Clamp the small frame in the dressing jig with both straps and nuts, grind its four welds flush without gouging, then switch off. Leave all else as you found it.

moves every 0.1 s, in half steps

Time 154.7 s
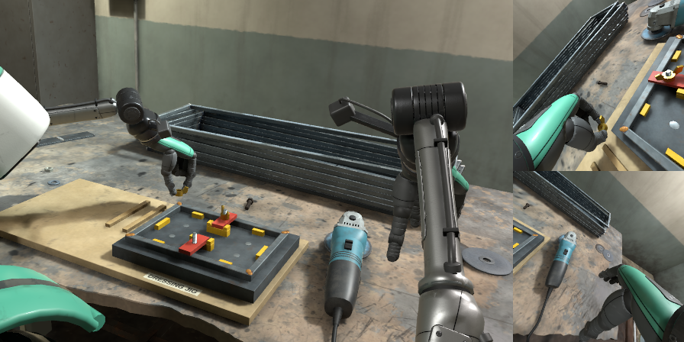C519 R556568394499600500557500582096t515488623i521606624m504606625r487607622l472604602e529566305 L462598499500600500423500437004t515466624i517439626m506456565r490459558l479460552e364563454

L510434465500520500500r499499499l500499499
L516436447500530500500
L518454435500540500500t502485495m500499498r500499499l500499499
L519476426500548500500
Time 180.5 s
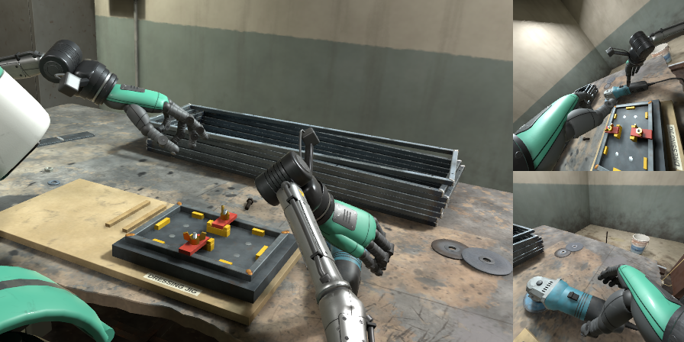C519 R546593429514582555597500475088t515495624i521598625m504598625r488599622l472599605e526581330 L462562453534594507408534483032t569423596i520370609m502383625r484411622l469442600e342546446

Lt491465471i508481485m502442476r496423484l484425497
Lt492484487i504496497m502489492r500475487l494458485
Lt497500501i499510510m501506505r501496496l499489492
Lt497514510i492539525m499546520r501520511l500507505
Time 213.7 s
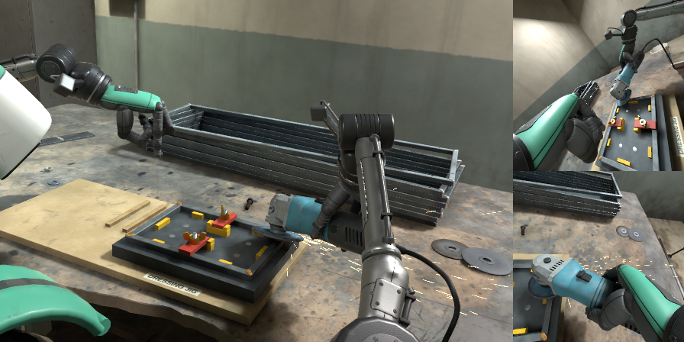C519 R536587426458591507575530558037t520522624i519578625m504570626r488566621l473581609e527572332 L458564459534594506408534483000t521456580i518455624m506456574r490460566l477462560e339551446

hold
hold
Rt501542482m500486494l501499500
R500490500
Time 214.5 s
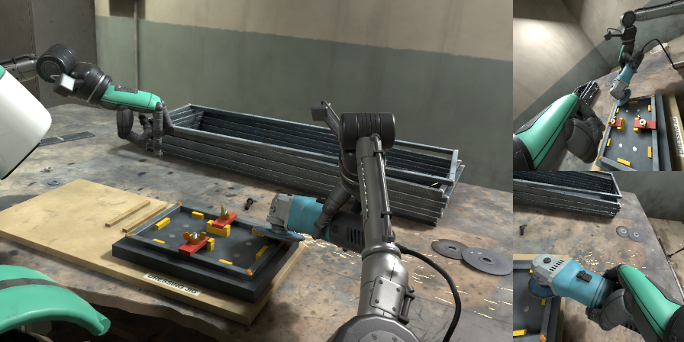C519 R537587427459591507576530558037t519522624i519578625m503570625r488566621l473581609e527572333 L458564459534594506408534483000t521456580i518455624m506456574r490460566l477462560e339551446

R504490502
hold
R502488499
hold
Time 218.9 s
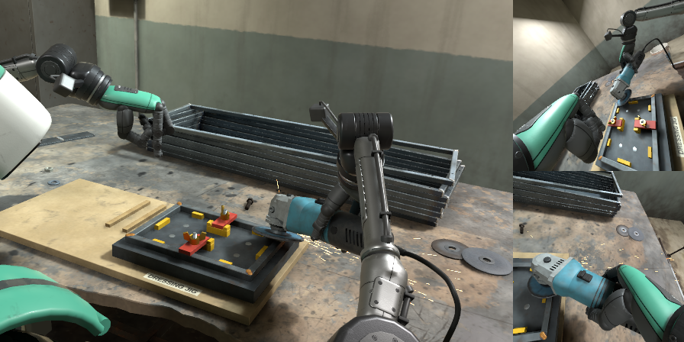C519 R536588426459591506576531558036t519522623i519578625m503569625r488566621l472579609e527572333 L458564459534594506408534483000t521456580i518455624m506456574r490460566l477462560e339551446

hold
hold
hold
hold
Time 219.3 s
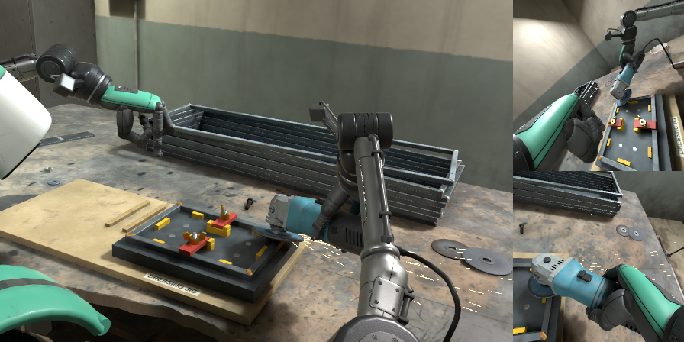C519 R536588426459591506576531558036t519522623i519578625m503569625r488566621l472579609e527572333 L458564459534594506408534483000t521456580i518455624m506456574r490460566l477462560e339551446

hold
hold
hold
hold
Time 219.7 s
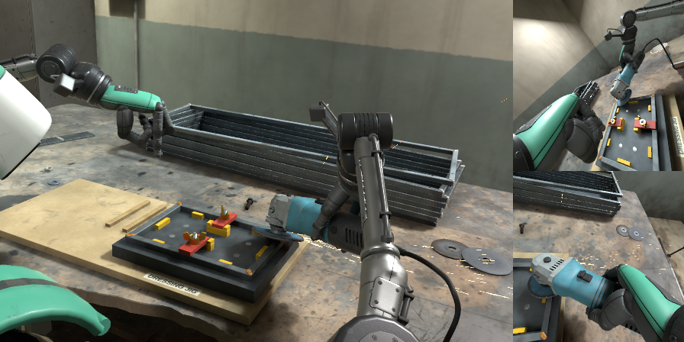C519 R536588426459591506576531558036t519522623i519578625m503569625r488566621l472579609e527572333 L458564459534594506408534483000t521456580i518455624m506456574r490460566l477462560e339551446

R502490499
R503490500
R504488502
R504488502
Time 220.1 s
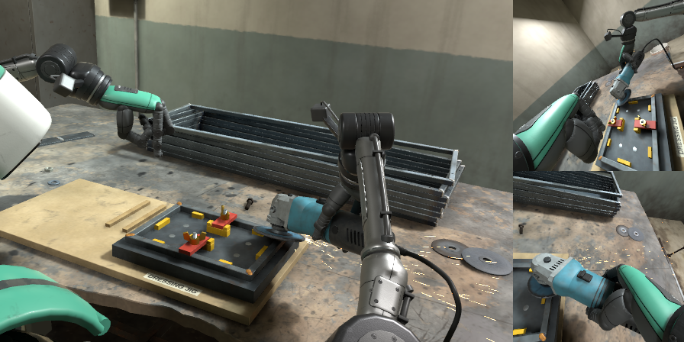C519 R537588427458591506576531558036t519522623i519578625m503569625r488566621l472579609e527572333 L458564459534594506408534483000t521456580i518455624m506456574r490460566l477462560e339551446

R504490502
R503490500
R503488500
R502488499
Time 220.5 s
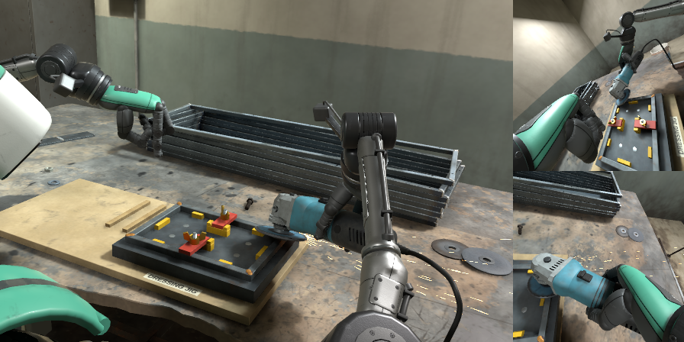C519 R538588427458591506576531558036t519522623i519578625m503569625r488566621l472579609e527572334 L458564459534594506408534483000t521456580i518455624m506456574r490460566l477462560e339551446

hold
hold
hold
hold
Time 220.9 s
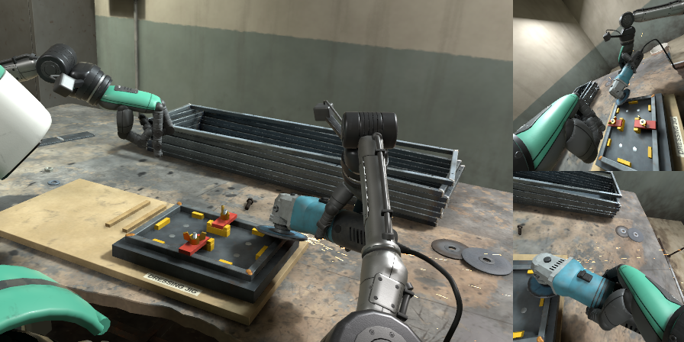C519 R538588427459591506576531558036t519523623i519578625m503569625r488566621l472579609e527572334 L458564459534594506408534483000t521456580i518455624m506456574r490460566l477462560e339551446

hold
hold
hold
hold
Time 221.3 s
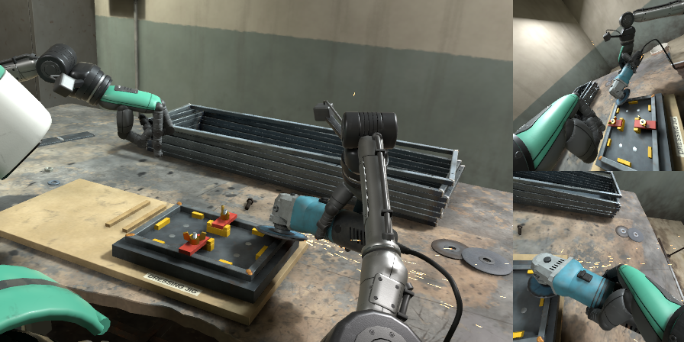C519 R538588427459591506576531558036t519523623i519578625m503569625r488566621l472579609e527572334 L458564459534594506408534483000t521456580i518455624m506456574r490460566l477462560e339551446

hold
hold
hold
hold
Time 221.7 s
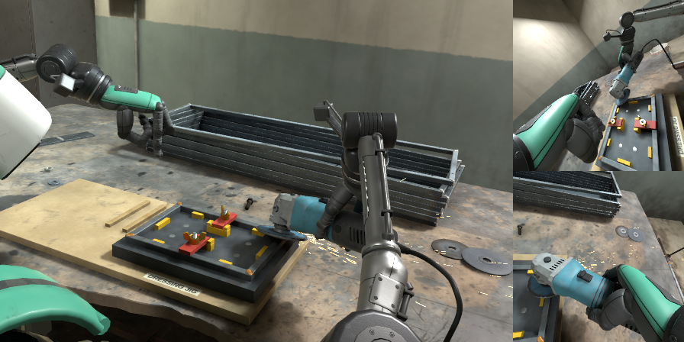C519 R538588427459591506576531558036t519523623i519578625m503569625r488566621l472579609e527572334 L458564459534594506408534483000t521456580i518455624m506456574r490460566l477462560e339551446

R498490494t503541483i502470492l499499500
R495490494499500498500
R495490494
R493488495
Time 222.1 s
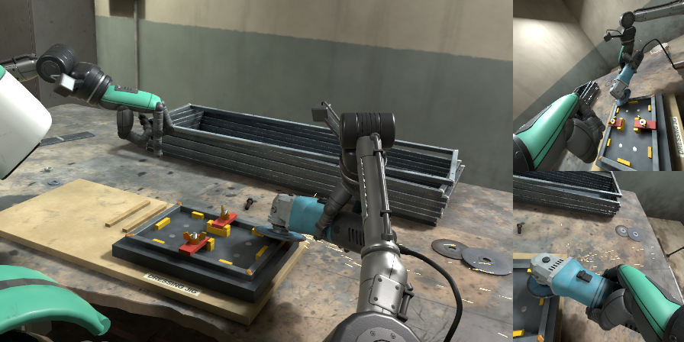C519 R537588427459591505576531558036t519523624i521578625m503569625r488565621l472579609e527572334 L458564459534594506408534483000t521456580i518455624m506456574r490460566l477462560e339551446

R495488494m501487495l500498500
hold
hold
hold
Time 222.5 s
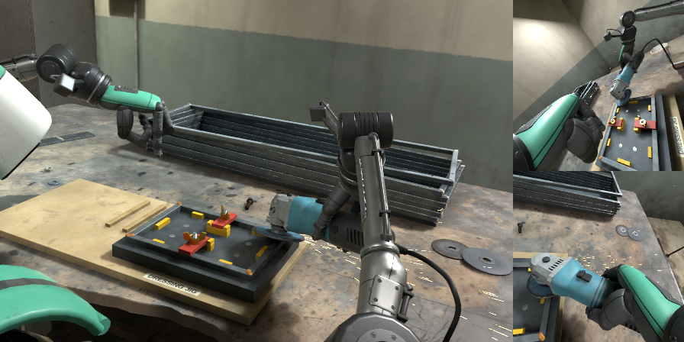C519 R537588426459591505576531557036t520523624i521578625m504569625r488565621l472577609e527572333 L458564459534594506408534483000t521456580i518455624m506456574r490460566l477462560e339551446

hold
Rt502541482l501498500
hold
hold
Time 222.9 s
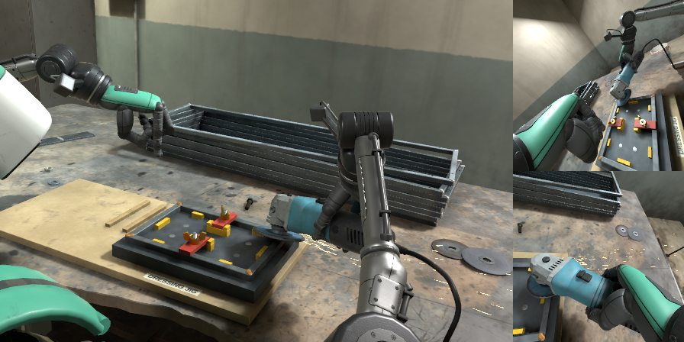C519 R537588426459591505576531557035t520523623i521578625m504569625r488565621l473576609e527572333 L458564459534594506408534483000t521456580i518455624m506456574r490460566l477462560e339551446

hold
hold
hold
hold
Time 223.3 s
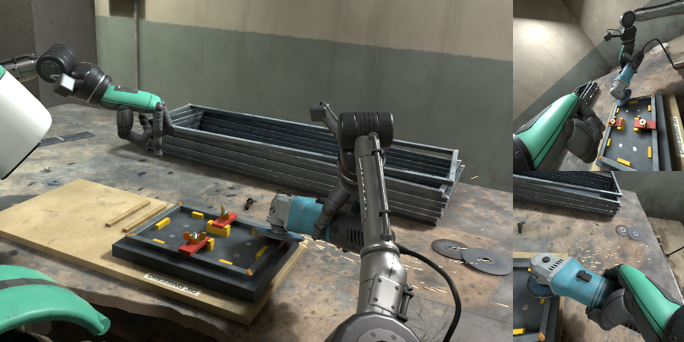C519 R537588426459591505576531558035t520523623i521578625m504569625r488565621l473576609e527572333 L458564459534594506408534483000t521456580i518455624m506456574r490460566l477462560e339551446

hold
R500490497
R503490500
R504488502
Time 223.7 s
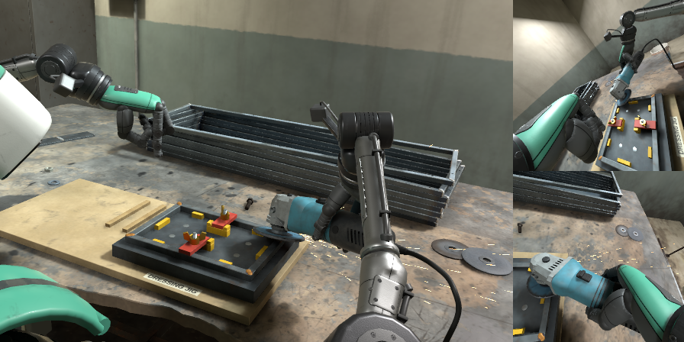C519 R537588426459591505576531558035t520523623i521578625m504569625r488565621l473576609e527572333 L458564459534594506408534483000t521456580i518455624m506456574r490460566l477462560e339551446

R504488502
R504488502
R503488500
R502488499
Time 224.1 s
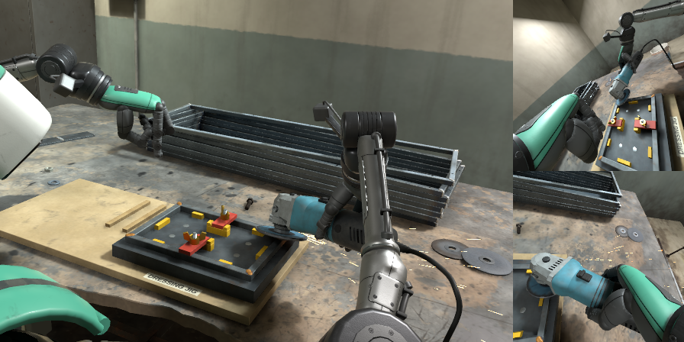C519 R538588427459591505576531558035t520523623i521578625m504569625r488565620l473576609e526572334 L458564459534594506408534483000t521456580i518455624m506456574r490460566l477462560e339551446

hold
hold
hold
hold
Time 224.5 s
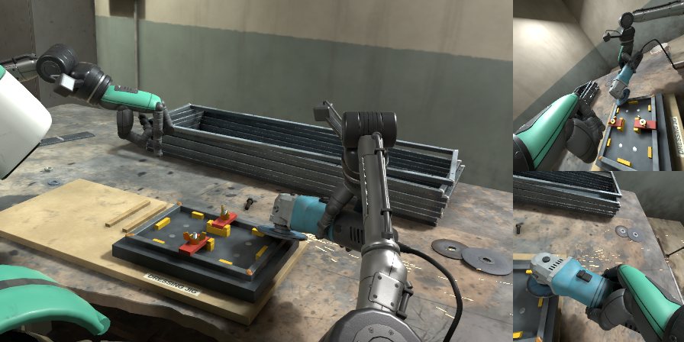C519 R538588427459591505576531557035t520523623i521578625m504569625r488565620l473576609e526572334 L458564459534594506408534483000t521456580i518455624m506456574r490460566l477462560e339551446

hold
hold
hold
hold
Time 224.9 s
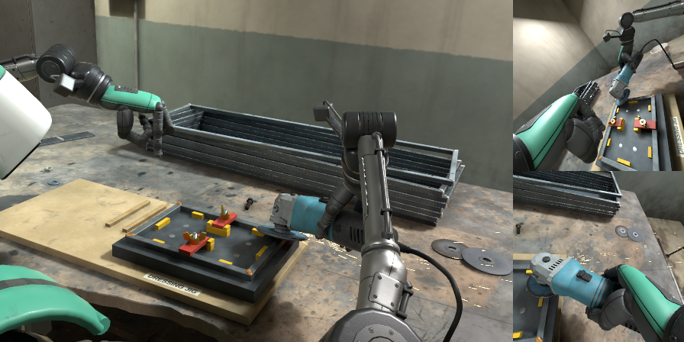C519 R538588427459591505576531557035t520523623i521578625m504569625r488565620l473576609e526572334 L458564459534594506408534483000t521456580i518455624m506456574r490460566l477462560e339551446

hold
hold
hold
hold
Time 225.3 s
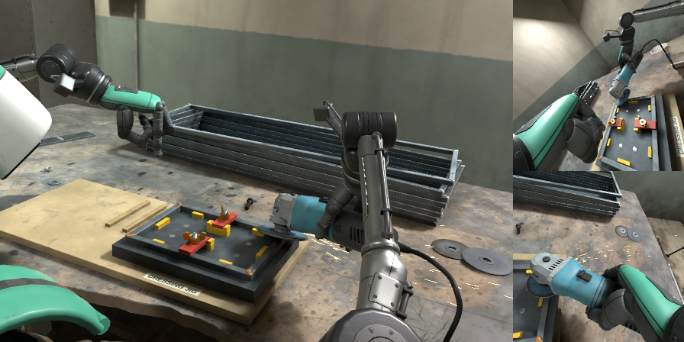C519 R538588427459591505576531557035t520523623i521578625m504569625r488565620l473576609e526572334 L458564459534594506408534483000t521456580i518455624m506456574r490460566l477462560e339551446

R499488496
R498488491
R497490490
R494490492
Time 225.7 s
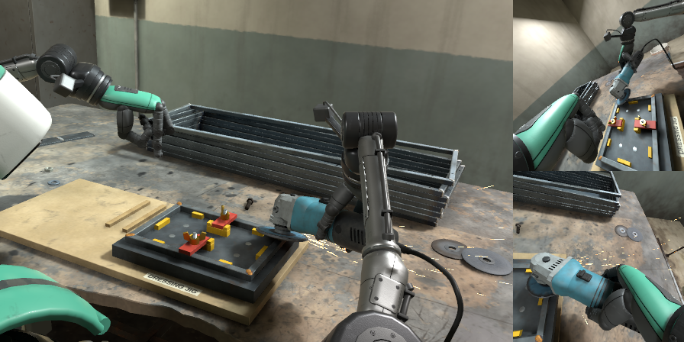C519 R538588426459591505576531557035t520523623i521578625m504569625r488565620l473576609e527572333 L458564459534594506408534483000t521456580i518455624m506456574r490460566l477462560e339551446

R493488495500500500500e501496492
R496488495t503541482i499470491e502490496
R498488494
hold
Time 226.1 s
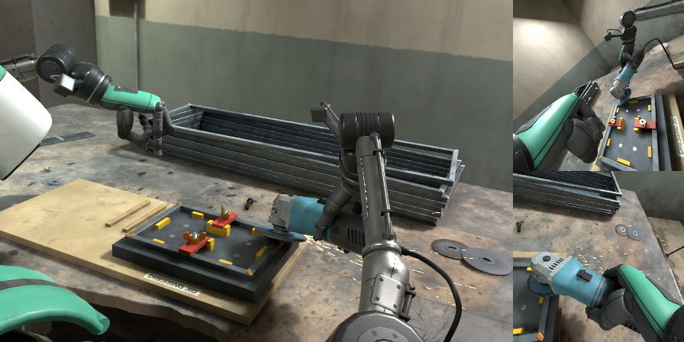C519 R537588426459591505576531557034t521524623i521577625m504568625r488564620l473576609e527571332 L458564459534594506408534483000t521456580i518455624m506456574r490460566l477462560e339551446

hold
hold
hold
hold
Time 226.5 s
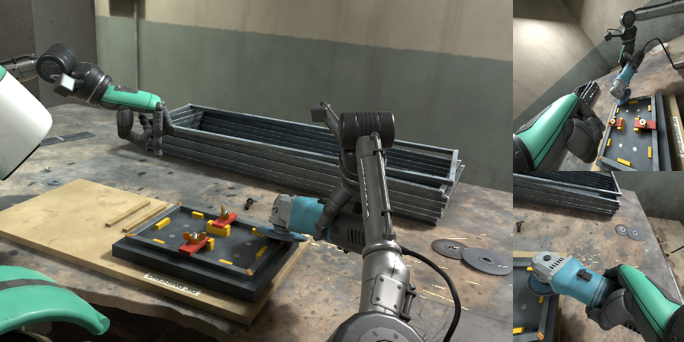C519 R537588426459591505576531557034t521524623i520578625m503568625r488564620l473576609e527571332 L458564459534594506408534483000t521456580i518455624m506456574r490460566l477462560e339551446

hold
hold
hold
hold
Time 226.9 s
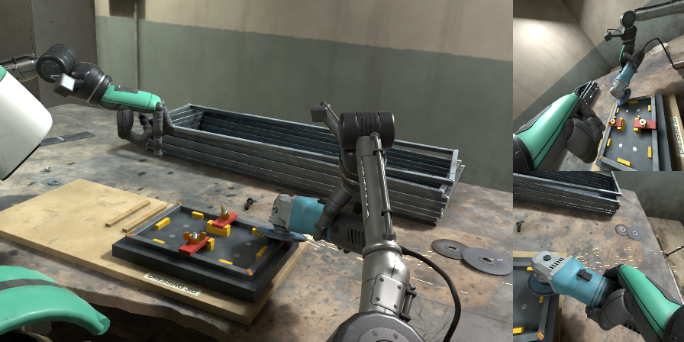C519 R537588426459591505576531557034t521524623i520577625m503568625r488564620l473576609e527571332 L458564459534594506408534483000t521456580i518455624m506456574r490460566l477462560e339551446

hold
hold
hold
R499488498
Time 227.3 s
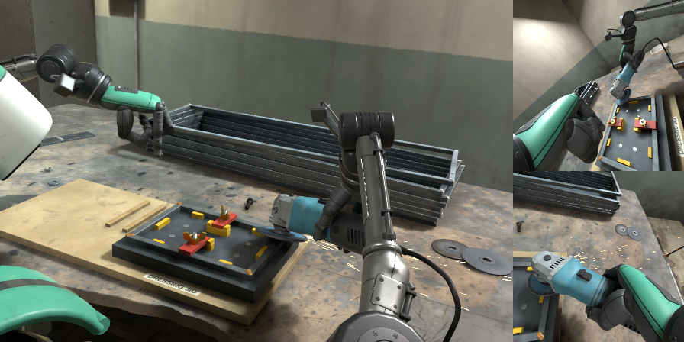C519 R537588426459591505576531557034t521524623i520577625m503568625r488564620l473576609e527571332 L458564459534594506408534483000t521456580i518455624m506456574r490460566l477462560e339551446

R500488500t501540483i500470491r500496499l501499500
R503488500
R506488500
R506488500
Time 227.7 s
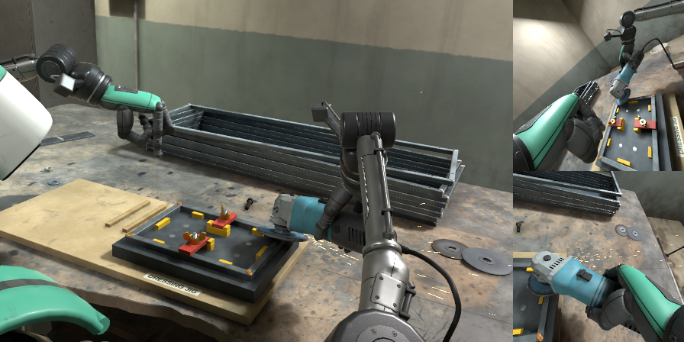C519 R538588426459591505576531557034t521524623i520578625m503568625r488564620l474576609e527571333 L458564459534594506408534483000t521456580i518455624m506456574r490460566l477462560e339551446

R504488502
R501488502
R500488500
R502488499
